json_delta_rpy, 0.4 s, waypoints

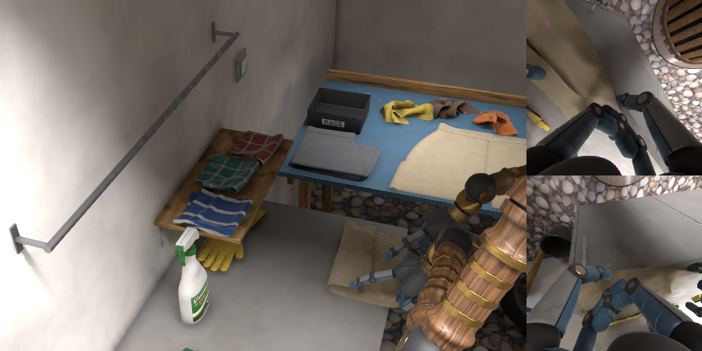R 311 -207 919, 44 17 -88, 67 58 45, 114, tips 0 -20 177, -25 0 112, 0 114 177, 17 0 145. L 344 -25 927, 40 -11 -91, -91 -20 -37, 114, tips 0 12 177, -26 0 110, 0 -122 173, 17 0 141. Base. Camera 279 1205 2206, 26 -76 -59, -95 -32 -1

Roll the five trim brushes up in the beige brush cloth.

{"right": {"position": {"x": 1.5, "y": -24.0, "z": 0.1}, "rotation": {"roll": 7.9, "pitch": -3.4, "yaw": -12.2}, "thumb": {"thumb_x": 0.0, "thumb_y": 0.1, "thumb_z": 0.0}, "index": {"index_x": -0.9, "index_y": 0.0, "index_z": 2.1}, "middle": {"middle_x": 0.1, "middle_y": -0.3, "middle_z": 0.1}, "ring": {"ring_x": 7.9, "ring_y": 0.0, "ring_z": -10.6}}, "left": {"position": {"x": -1.2, "y": 0.3, "z": 1.0}, "thumb": {"thumb_x": 0.0, "thumb_y": -0.3, "thumb_z": 0.1}, "index": {"index_x": -0.4, "index_y": -0.1, "index_z": 3.5}, "middle": {"middle_x": 0.0, "middle_y": 0.2, "middle_z": 0.3}, "ring": {"ring_x": 7.3, "ring_y": 0.0, "ring_z": -10.5}}}
